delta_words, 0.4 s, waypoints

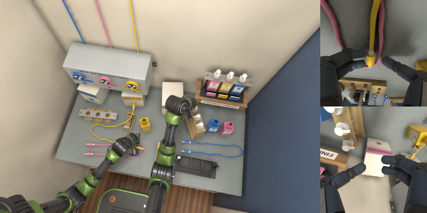R 118 1093 438, -7 97 23, -95 0 -30, 28, tips 0 -23 129, 12 22 131, -12 22 131. L -146 1361 286, 22 97 -8, 21 4 98, 28, tips 0 24 130, 12 -22 131, -12 -22 130. Base. Camera 2173, 0 93 38, 100 1 0

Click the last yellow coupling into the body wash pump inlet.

R away 1 tipaway 0 open 1t500500500i500500500m500500500 L right 1 down 10 away 2 ccw 2 open 1t500501499i500499500m500500500 B500500500
